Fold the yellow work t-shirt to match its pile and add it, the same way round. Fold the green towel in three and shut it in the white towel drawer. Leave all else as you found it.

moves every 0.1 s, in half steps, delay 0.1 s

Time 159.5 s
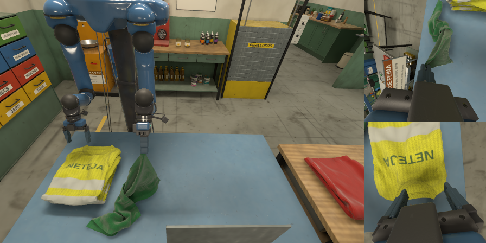C541 R367682414501595469400500497094e349659503 L469644368502581442497558581002e459652459

L515446489484500499500
L515444489484500499500
L515446491484500499500
L515446489484500499500
L513446489484498499500
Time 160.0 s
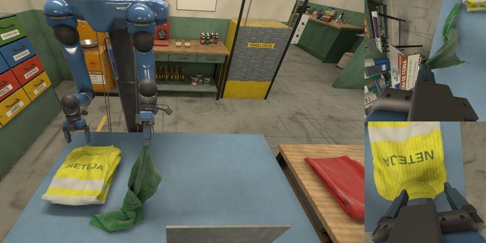C541 R367682414501595469400500497094e349659503 L474629365503572430498570572002e462650455

L513446489484500499500
L511448491486500499500
L511448491486500501500
L511446491484500501500
L509448491484500499500
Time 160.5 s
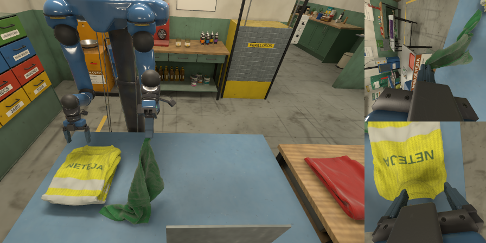C541 R367682414501595469400500497094e349659503 L477614362503561421497579561002e465647449

L509448491484500499500
L509448491486500499500
L509448491486500499500
L509448491486500499500
L509448491484500499500
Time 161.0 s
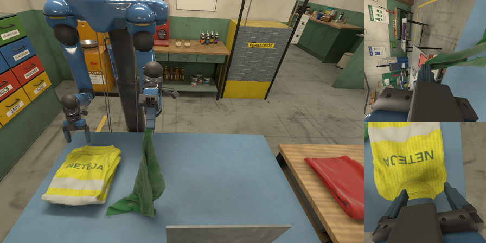C541 R367682414501595469400500497094e349659503 L480600359503550413498587550002e468643444

L509448493484500499500
L509448493486500499500
L507448491486500499500
L507448491484500499500
L507450491484500501500
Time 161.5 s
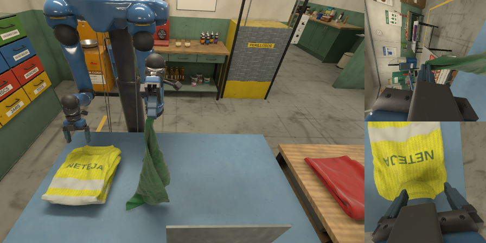C541 R367682414501595469400500497094e349659503 L482586357504537407499593537002e471639439

L505448494486500501500
L505448494486500499500
L507448493486500499500
L507450491484500499500
L505450492484500499500
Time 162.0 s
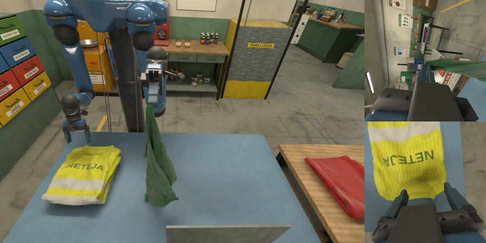C541 R367682414501595469400500497094e349659503 L484572354503525403499597525002e474634434

L503454494486500499500
L502470498
hold
L500498500498500500500
hold
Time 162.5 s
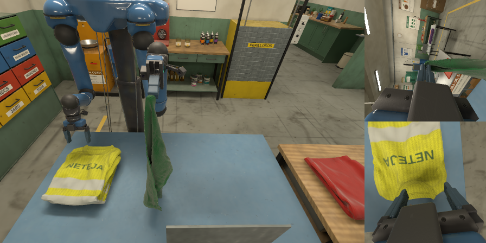C541 R367682414501595469400500497094e349659503 L485564353504517402499599517002e476631431

hold
hold
hold
hold
hold
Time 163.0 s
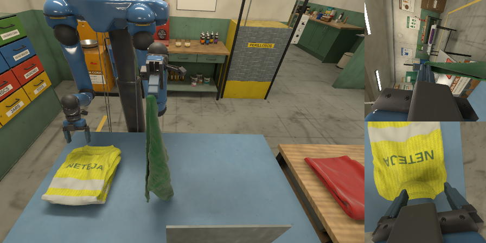C541 R367682414501595469400500497094e349659503 L485564353503517401499599517002e476631432

hold
hold
hold
hold
hold
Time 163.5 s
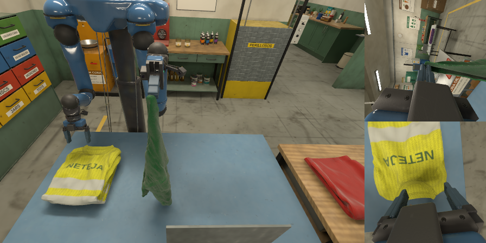C541 R367682414501595469400500497094e349659503 L485564353503517401499599517002e476631432

hold
hold
hold
hold
hold
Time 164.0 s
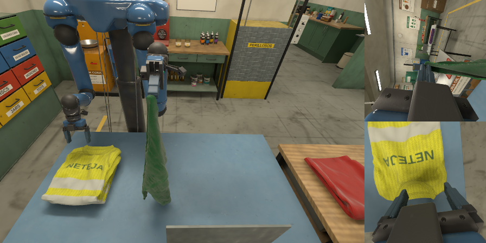C541 R367682414501595469400500497094e349659503 L485564353503517401499599517002e476631432

hold
hold
hold
hold
B499502500
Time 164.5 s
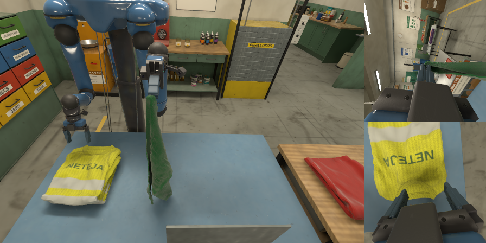C541 R367682414501595469400500497094e349659503 L485564353503517401499599517002e476631432

B497506501
B494510503
B491514504
B488518505
B486522506
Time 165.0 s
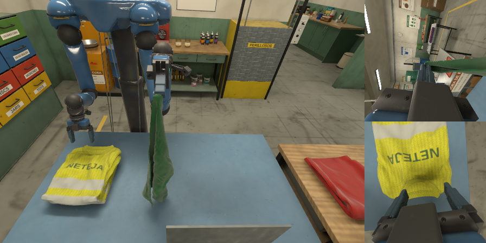C541 R375683416502595470400500495094e356659505 L493564356505517402499599517002e483631435

B484526507
B482529507
B480532508
B479534509
B478536509
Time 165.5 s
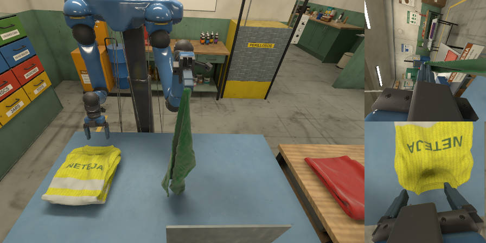C541 R394682423502595470400500493094e370659510 L513564366507517402499599517002e499631443

B476539510
B475540511
B474541511
B473542511
B473543511
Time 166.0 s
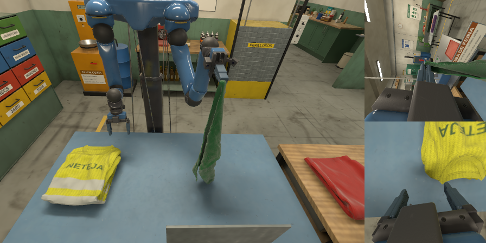C541 R421682433503595470401500489094e393659519 L543564382511517402498599517002e525631458

B474543511
B474542511
B474541511
B475539510
B477538509
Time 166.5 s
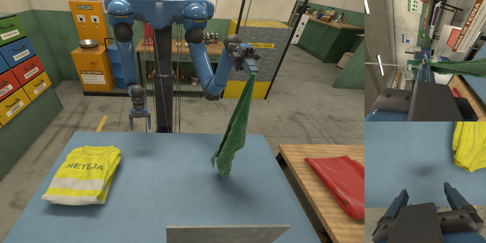C541 R450682446505595470401500485094e419659531 L575564400515517403497599517002e553631475

B478536509
B479533509
B481530508
B484527507
B486523506
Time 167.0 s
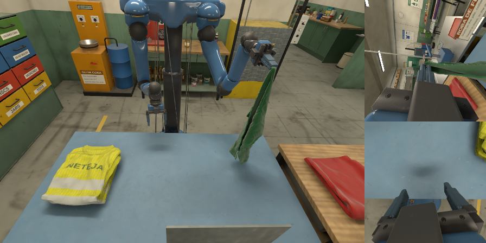C541 R473682457505595470402500481094e439659541 L599564415518517403496599516002e575631490

B487520505
B490516504
B493512503
B495508502
hold
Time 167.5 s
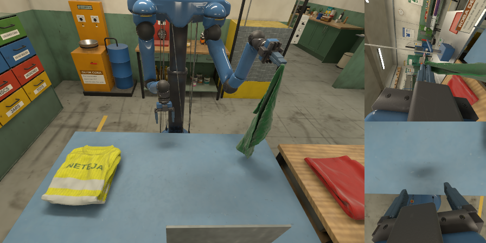C541 R484682462506595470402500480094e450659546 L610564423520517403496599516002e587631498

hold
hold
hold
hold
hold
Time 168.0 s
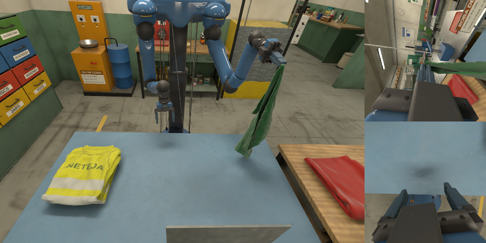C541 R484682462506595470402500480094e451659547 L610564422520517404496599516002e588631498

hold
hold
hold
hold
hold
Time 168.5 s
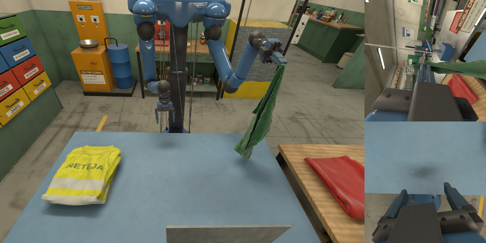C541 R484682462506595470402500480094e451659547 L611564423520517403496599516002e588631498

hold
hold
hold
hold
hold
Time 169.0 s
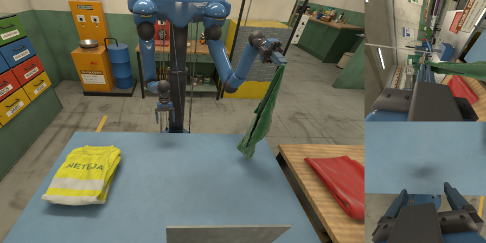C541 R484682463506595470402500480094e451659547 L611564423520517403496599516002e588631498

hold
hold
hold
hold
hold
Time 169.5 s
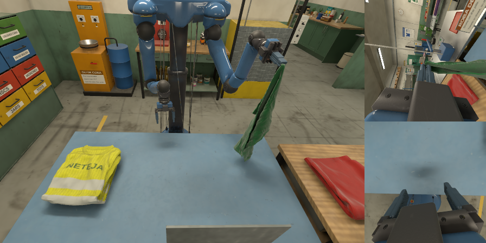C541 R484682462506595470402500480094e451659547 L610564423520517403496599516002e588631498

hold
hold
hold
hold
hold
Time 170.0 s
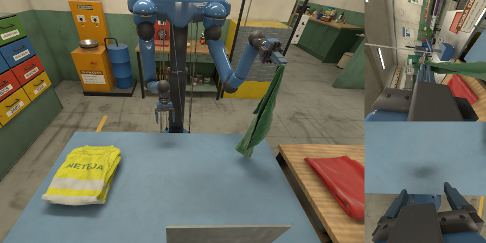C541 R484682462506595470402500480094e451659547 L610564423520517404496599516002e588631498

hold
hold
hold
hold
hold
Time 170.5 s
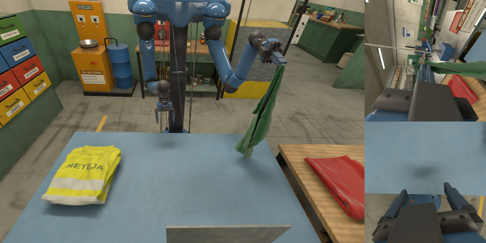C541 R484682462506595470402500480094e451659547 L610564423520517403496599516002e588631498

hold
hold
hold
hold
hold
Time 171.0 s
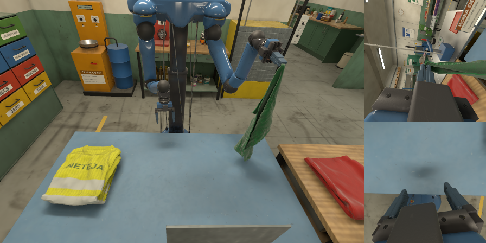C541 R484682462506595470402500480094e451659547 L610564423520517403496599516002e588631498

hold
hold
hold
hold
hold
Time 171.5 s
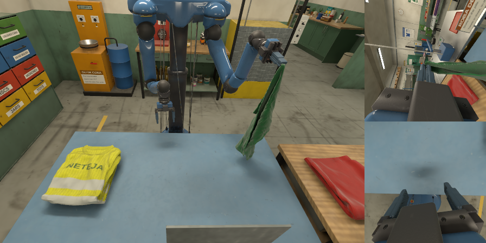C541 R484682462506595470402500480094e451659547 L610564423520517404496599516002e588631498

hold
hold
hold
hold
hold
